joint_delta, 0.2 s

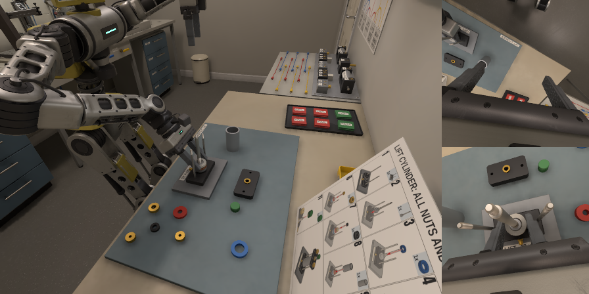R joints 79 72 -111 126 -154 63 93, 432 -317 72, 59 -16 -79, -27 -96 -1, 38. L joints 113 8 -83 82 -69 102 -102, 403 -26 359, 0 0 -100, 0 100 0, 110. Torso joints 429. Base. Camera 553 -843 526, -8 80 -60, 100 7 -5

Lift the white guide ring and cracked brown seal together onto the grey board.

R499498500501496506502490 B500500500
